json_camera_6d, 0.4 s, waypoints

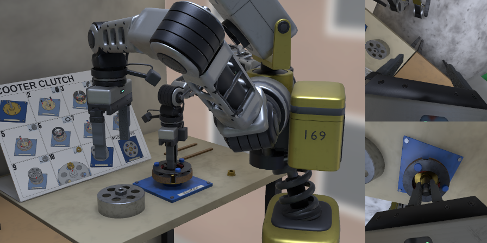R -31 125 1525, 1 96 28, 27 -27 92, 21. L -138 43 1016, 1 96 28, -27 27 -92, 110. Base. Camera 618, -1 -96 -28
{"right": {"position": [-0.031, 0.125, 1.525], "rotation": [-0.964, -0.067, 0.258, 0.267, -0.272, 0.925], "gripper": 0.021}, "left": {"position": [-0.138, 0.043, 1.016], "rotation": [0.963, 0.064, -0.261, -0.268, 0.272, -0.924], "gripper": 0.110}, "base": [0.000, 0.000, 0.000]}

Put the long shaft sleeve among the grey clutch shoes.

{"right": {"position": [-0.031, 0.126, 1.526], "rotation": [-0.964, -0.066, 0.259, 0.267, -0.272, 0.925], "gripper": 0.036}, "left": {"position": [-0.138, 0.043, 1.016], "rotation": [0.963, 0.064, -0.261, -0.268, 0.272, -0.924], "gripper": 0.110}, "base": [0.000, 0.000, 0.000]}
